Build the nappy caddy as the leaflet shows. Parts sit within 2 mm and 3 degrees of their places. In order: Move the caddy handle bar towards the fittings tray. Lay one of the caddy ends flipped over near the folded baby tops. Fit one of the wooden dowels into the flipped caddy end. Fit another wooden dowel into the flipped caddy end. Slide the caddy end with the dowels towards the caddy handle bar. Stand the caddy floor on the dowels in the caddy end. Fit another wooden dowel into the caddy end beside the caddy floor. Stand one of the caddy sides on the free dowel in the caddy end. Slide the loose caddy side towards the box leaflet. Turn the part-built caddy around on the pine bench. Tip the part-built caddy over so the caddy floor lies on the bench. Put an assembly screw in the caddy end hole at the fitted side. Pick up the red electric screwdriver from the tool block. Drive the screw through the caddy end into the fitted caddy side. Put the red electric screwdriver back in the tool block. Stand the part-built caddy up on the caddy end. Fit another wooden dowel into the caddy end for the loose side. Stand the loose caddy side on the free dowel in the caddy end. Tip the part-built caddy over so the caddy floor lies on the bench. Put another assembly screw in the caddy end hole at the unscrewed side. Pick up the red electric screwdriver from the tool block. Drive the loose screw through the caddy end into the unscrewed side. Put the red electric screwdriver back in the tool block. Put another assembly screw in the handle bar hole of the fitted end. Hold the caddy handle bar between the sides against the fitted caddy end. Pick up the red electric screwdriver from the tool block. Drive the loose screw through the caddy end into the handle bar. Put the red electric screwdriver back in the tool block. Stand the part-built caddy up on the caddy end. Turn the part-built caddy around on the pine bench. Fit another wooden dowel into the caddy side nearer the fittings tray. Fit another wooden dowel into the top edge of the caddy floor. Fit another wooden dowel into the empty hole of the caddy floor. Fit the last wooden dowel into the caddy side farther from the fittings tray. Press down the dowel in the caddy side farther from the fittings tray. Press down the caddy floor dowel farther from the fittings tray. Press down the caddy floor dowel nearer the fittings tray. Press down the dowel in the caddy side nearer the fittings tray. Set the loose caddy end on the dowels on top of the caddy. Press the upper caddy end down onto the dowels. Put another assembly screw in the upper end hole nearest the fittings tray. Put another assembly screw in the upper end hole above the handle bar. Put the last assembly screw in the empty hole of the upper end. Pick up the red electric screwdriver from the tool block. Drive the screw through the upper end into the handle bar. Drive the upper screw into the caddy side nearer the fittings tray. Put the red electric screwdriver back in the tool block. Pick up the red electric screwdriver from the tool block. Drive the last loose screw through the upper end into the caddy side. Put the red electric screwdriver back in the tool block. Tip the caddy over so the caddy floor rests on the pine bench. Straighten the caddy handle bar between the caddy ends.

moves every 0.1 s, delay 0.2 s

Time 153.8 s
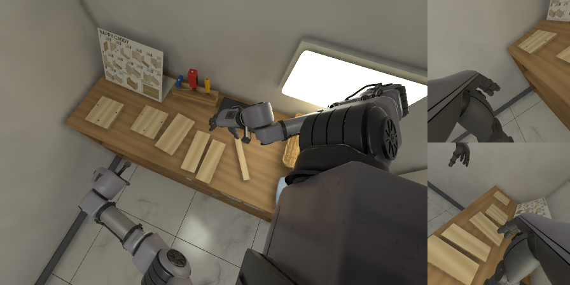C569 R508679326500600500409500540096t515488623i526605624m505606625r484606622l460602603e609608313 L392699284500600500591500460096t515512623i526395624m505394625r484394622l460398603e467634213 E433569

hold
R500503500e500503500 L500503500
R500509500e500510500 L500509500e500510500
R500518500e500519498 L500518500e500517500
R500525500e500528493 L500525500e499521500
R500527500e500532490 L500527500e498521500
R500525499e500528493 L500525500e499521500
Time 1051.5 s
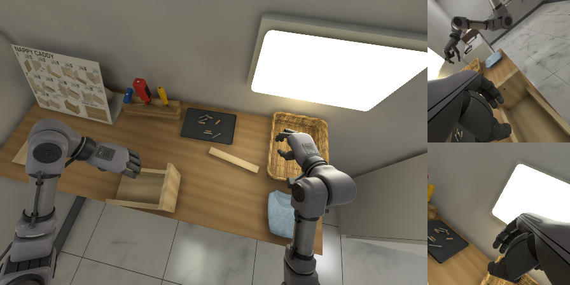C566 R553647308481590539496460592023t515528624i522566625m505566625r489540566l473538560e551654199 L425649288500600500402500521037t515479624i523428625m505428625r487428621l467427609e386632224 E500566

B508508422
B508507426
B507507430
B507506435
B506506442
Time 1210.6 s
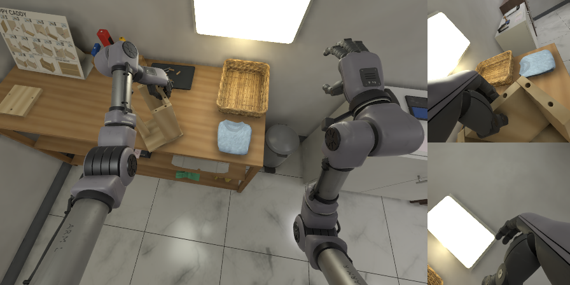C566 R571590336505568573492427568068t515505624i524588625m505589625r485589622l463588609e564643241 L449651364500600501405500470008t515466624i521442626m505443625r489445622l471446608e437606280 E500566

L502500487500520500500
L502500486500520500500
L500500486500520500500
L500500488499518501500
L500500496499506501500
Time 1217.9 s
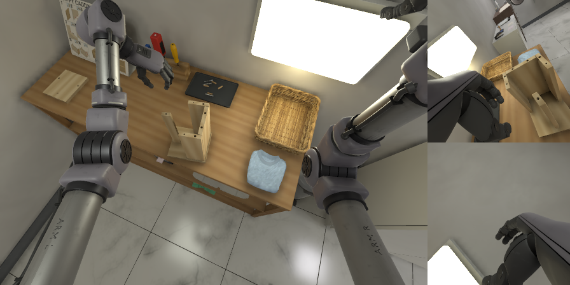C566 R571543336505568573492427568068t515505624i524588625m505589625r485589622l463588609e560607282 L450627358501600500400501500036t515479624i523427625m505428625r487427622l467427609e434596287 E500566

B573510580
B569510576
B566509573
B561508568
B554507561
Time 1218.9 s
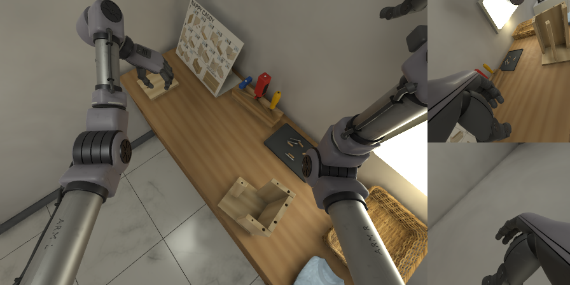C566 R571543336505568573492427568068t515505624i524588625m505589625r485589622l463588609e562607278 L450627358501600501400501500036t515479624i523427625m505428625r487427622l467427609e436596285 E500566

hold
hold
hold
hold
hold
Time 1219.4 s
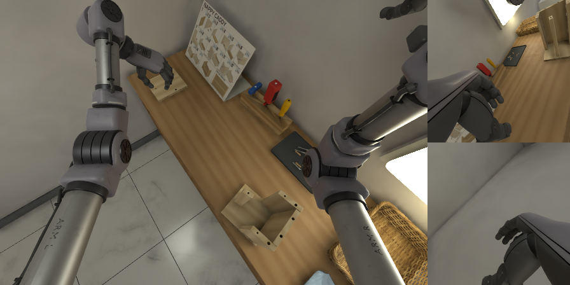C566 R571543336505568573492427568068t515505624i524588625m505589625r485589622l463588609e563607277 L450627358501600500400501500036t515479624i523427625m505428625r487427622l467427609e437595285 E500566

hold
Ri500501500
Rt500497501i500504501m500490498r500496499
Rt500491501i501510501m500470485r502479493l503486502
Rt500486500i501514500m500460467r503457474l508460492
Rt500486498i501512498m500466455r503457452l510449468
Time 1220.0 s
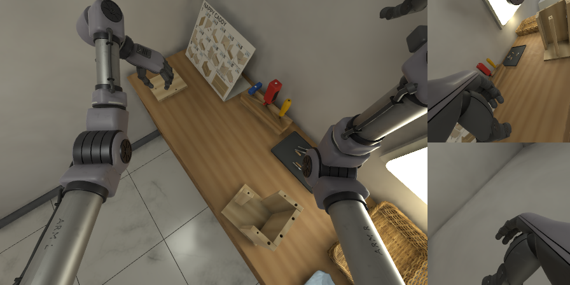C566 R571543336505568573492427568068t515503624i524591626m505583624r486587621l463588609e563607277 L450627358501600500400501500036t515479624i523427625m505428625r487427622l467427609e437596285 E500566

Rm500483465r502473456l506465452
Rl501490458
Rm500499493l500501480
Rt501500500r500500495l500500494
Rm500500499r500501496l500500497
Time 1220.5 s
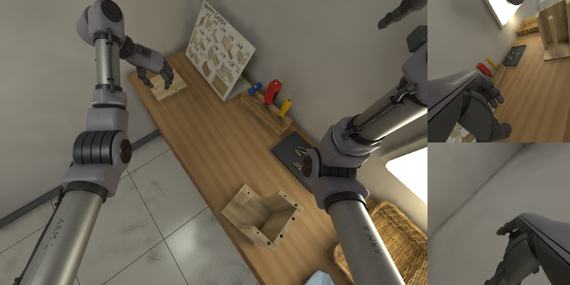C566 R571543336505568573492427568069t514488623i525601626m505543576r489540571l473537564e563607277 L450627358501600500400501500036t515479624i523427625m505428625r487427622l467427609e437596285 E500566

hold
hold
hold
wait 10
R505516497498501500500t500508502i500499500 L497496504502496498500
R511534494495502501500t500512502i500496500 L494492509505491496500
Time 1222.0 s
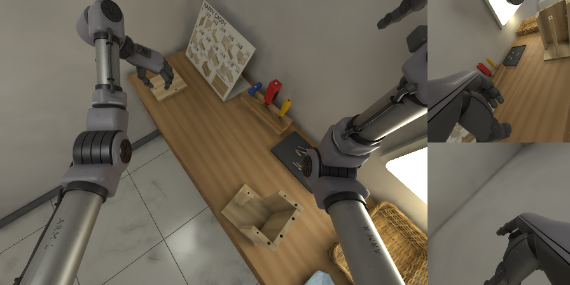C566 R571543336505568573492427568068t515488623i525601626m505543574r489540567l473537559e563607277 L450627358501600500400501500036t515479624i523427625m505428625r487427622l467427609e437596285 E500566

R515550491492503502500t499514501i499493499 L490489510506487495500
R517558491491503502500t500512497i500495499 L489487509507485494500
R519562491490503502500t500509493i500497498 L489486507508485494500
R519563491490503502500t501509489i500496497 L489487505508485494500
R519562490490503502500t500509486i499493493 L490487504508485493500
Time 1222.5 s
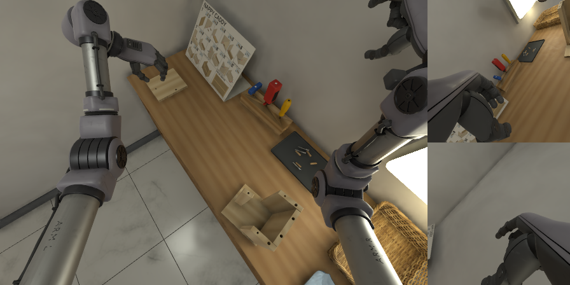C566 R578568332506577564498436577046t515506622i525591626m505543574r489540567l473537559e577624261 L446621363508599512403511479036t515479624i523427625m505428625r487427622l467427609e431602282 E500566

R519562491490503502500t500510490i500491489 L490487503508484493500
R519562491490503502500t500510494i500491486 L490487500508484494500
R519562491490503502500t500511498i500491490 L490487498507485494500
R519562490490503502500t500511500i499490495 L489486497508485493500
R519562491490503502500t500510500i499489499 L489486496508484493500
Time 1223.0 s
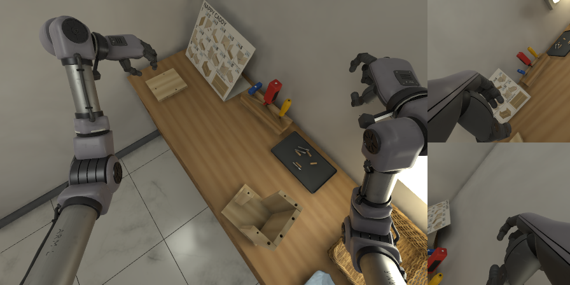C566 R588600326506587549505450587024t516521608i524578611m505543574r489540567l473537559e595634233 L441614365514595528414525456036t515479624i523427625m505428625r487427622l467427609e425613275 E500566

R520564491490503502500i499489500 L490486493508484493500
R520563491491503501500t500501500i500495500 L490486491508484493500
R519561491491503501500t500500498i499494497m500500498r500500498l500500499 L489486489509484493500
R519562491490503502500t500492500i500498500m500501500r500500499l500500501 L489486487509483493500
R520564491490503502500t500496500i500497500l500500501 L489485483509482493500
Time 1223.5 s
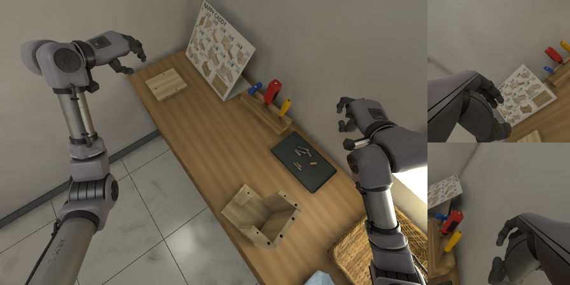C566 R598632321506594534511466593009t516530608i523565609m505543574r489540566l473537559e604635211 L436606362515588546433543439036t515479624i523427625m505428625r487427622l467427609e420624265 E500566

R520563491490503502500t500500501m500500501l500500501 L489485481509481493500
R519563491491503502500t500504500 L488484478509481493500
R519563491491503502500t500505500i500499500 L489484475510481492500
R519563490490503501500t500509496i499491496m500500498r500500499l500500498 L489484473510482492500
R519561490490503501500t499500500i500499500m500500499r500500501l500500499 L490486474509483493500
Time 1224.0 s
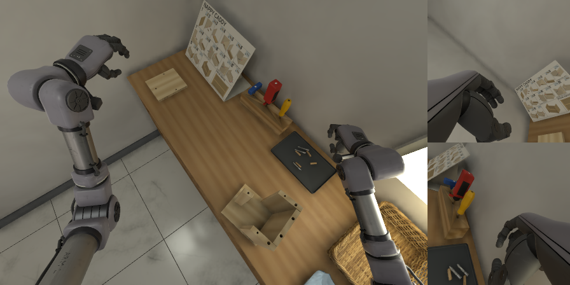C566 R607665315502599517517483597008t516529608i522562609m505543574r489540566l473537560e601638203 L429597352508577563463561430036t515479624i523427625m505428625r487427622l467427609e419636253 E500566

R518559492491503501500t500501499i500498499 L491487476507485494500
R516551493493503501500t500498502i500505502m500500501l500500501 L493490478505488495500
R512539495494503501500 L495493482504490497500
R508529496495502501500 L496495486503493498500
R505515498 L498497492502496499500
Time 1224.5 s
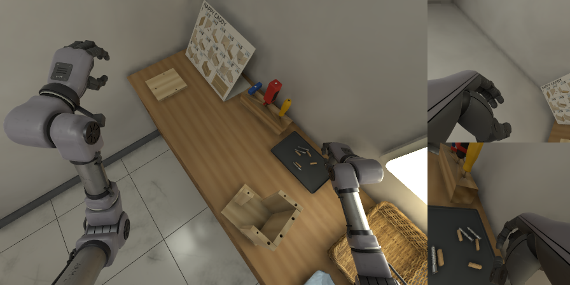C566 R616693310500600502522498598005t516532608i522561609m505544574r489540566l473537559e595642206 L424591340499568573487572432036t515479624i523427625m505428625r487427622l467427609e426642244 E500566

hold
hold
hold
hold
hold
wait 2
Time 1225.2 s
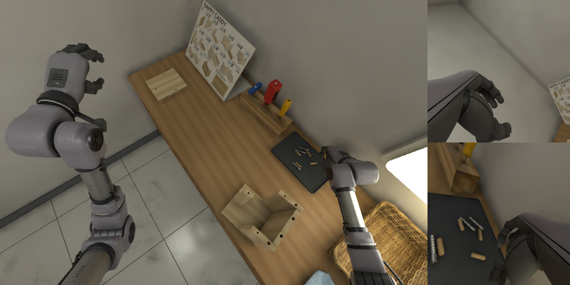C566 R617696310500600500522500597006t516532609i522562609m505544574r489540566l473537560e594642207 L424590338497567574490573433036t515479624i523427625m505428625r487427622l467427609e427643243 E500566

hold
R496507500
R493515501
R492521502
R494521502
R497519501
R499514500
R500508500
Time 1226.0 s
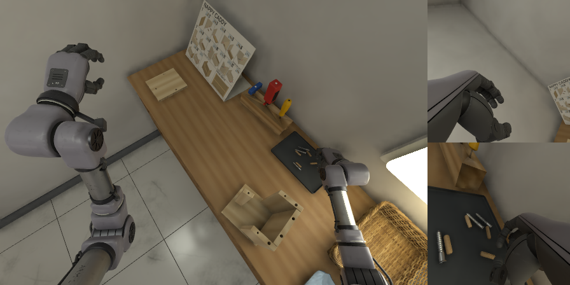C566 R614705310500600500522500597006t516532609i522562609m505544574r489540566l473537560e588645209 L424590338497567574490573433036t515479624i523427625m505428625r487427622l467427609e427643243 E500566

hold
hold
hold
Rt500499500
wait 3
Rt500502500i500499500
R500501500t500505500i500496500
hold
Ri500496500
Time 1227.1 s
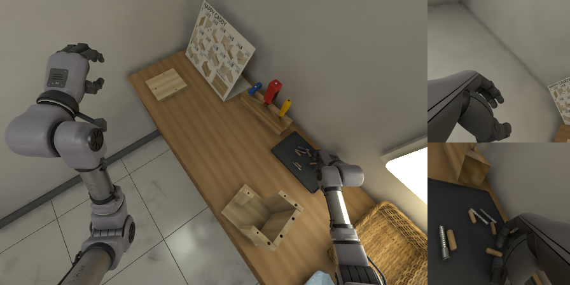C566 R614707310500600500522500597005t516532608i522561609m505544574r489540566l473537560e587645210 L424590338497567574490573433036t515479624i523427625m505428625r487427622l467427609e427643243 E500566

Rt500502500i500496500
R500501499t500502501i500496501
Rt500502501i500496501
Rt500499500i500500499
Rt500501498i500498498m500500499r500500498l500500499
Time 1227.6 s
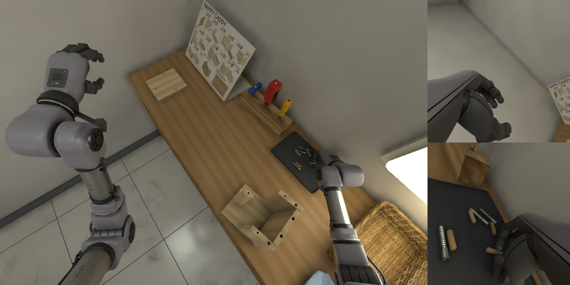C566 R614707311500600500522500597000t516537608i522555610m505544574r489540566l473537560e587645210 L424590338497567574490573433036t515479624i523427625m505428625r487427622l467427609e427643243 E500566

Rt500502498m500500497r500500497l500500497
Rt500503499i500496499
Ri500497499m500500497r500500497
Rm500500497r500500497l500500498
Rt501503499i500497499m500500497l500500498
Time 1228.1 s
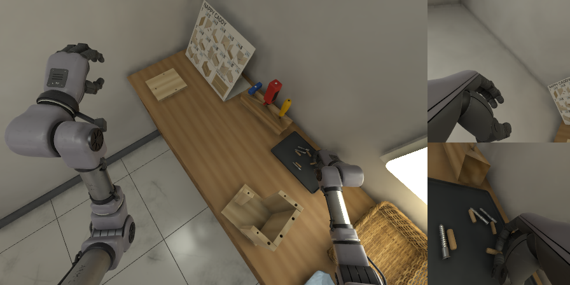C566 R614708310500600500522500597000t515537607i522554609m505544571r489540564l473537557e587645210 L424590338497567574490573433036t515479624i523427625m505428625r487427622l467427609e427643243 E500566

Rm500500497r500500497l500500498
Rm500500497l500500498
R499497500
R499493500t501504499m500500497r500501498l500501498
R500490500
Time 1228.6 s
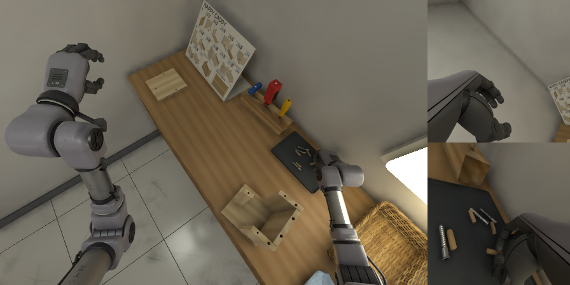C566 R614708310500600500522500597000t515537607i521554609m505544567r489541559l473537554e587645210 L424590338497567574490573433036t515479624i523427625m505428625r487427622l467427609e427643243 E500566

R501489500
R500482500
R500478500i500496498m500501500r500501499l500501499
R500483500
R500493500
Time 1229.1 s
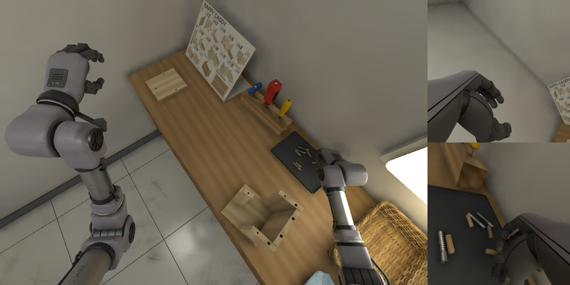C566 R614701310500600500522500597000t515538608i521554609m505544564r488542558l473538553e590644208 L424590338497567574490573433036t515479624i523427625m505428625r487427622l467427609e427643243 E500566

hold
hold
R501502499506504499500
R500502498513507498500
R494499497520507499500
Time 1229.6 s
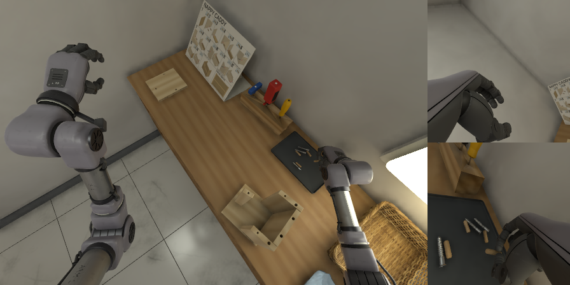C566 R614698310500600501523500597000t515538608i521554609m505545564r488542557l472539552e590644206 L424590338497567574490573433036t515479624i523427625m505428625r487427622l467427609e427643243 E500566

R489493499524504500500
R484484501525500501500
R480479503524496501500
R478478503520494501500
R480481502516493501500
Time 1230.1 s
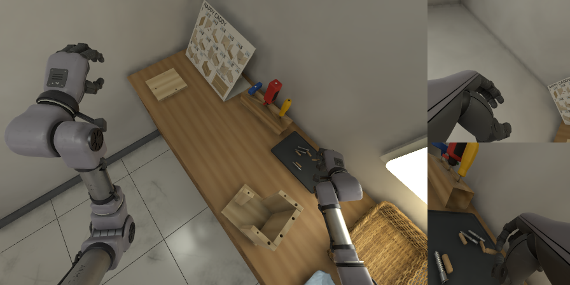C566 R609693312502593536529465589000t515537608i521554610m505545564r488542557l472539552e586646192 L424590338497567574490573433036t515479624i523427625m505428625r487427622l467427609e427643243 E500566

R483483502512494501500
R485485502510494501500
R485486502509493501500
R484487501509493501500
R484485501509493500500
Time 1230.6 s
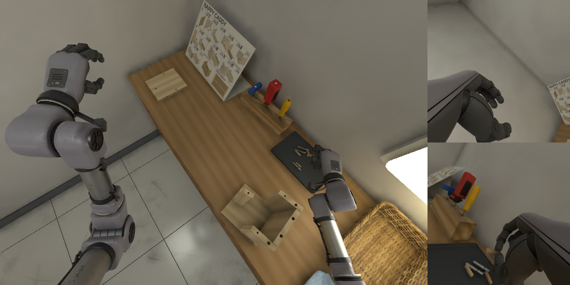C566 R600684314496582557520444581000t515537608i521554610m505545564r488542557l472539552e585646188 L424590338497567574490573433036t515479624i523427625m505428625r487427622l467427609e427643243 E500566

R483484501509493500500
R483483501508492500500
R482484499508491500500
R480483498509490500500
R476480498510488500500
